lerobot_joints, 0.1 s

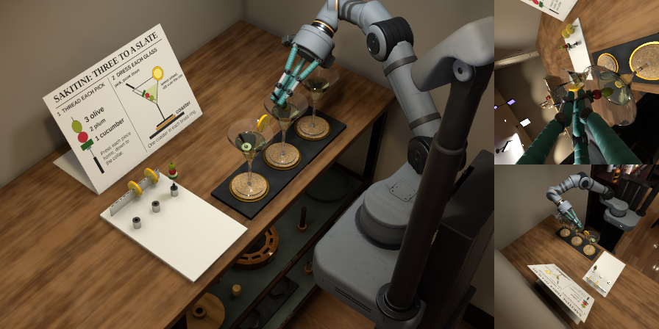R joints 94 -67 51 59 6 127 79, 469 -122 247, 0 86 -51, 42 -46 -78, 9. Torso joints 812. Camera -268 945 1369, 42 -54 -73, -78 -62 1
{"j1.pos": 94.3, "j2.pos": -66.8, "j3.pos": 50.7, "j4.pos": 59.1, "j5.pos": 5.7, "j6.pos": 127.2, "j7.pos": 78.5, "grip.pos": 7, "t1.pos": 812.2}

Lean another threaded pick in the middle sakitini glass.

{"j1.pos": 94.4, "j2.pos": -66.9, "j3.pos": 50.7, "j4.pos": 59.2, "j5.pos": 5.6, "j6.pos": 126.9, "j7.pos": 78.7, "grip.pos": 7, "t1.pos": 812.1}
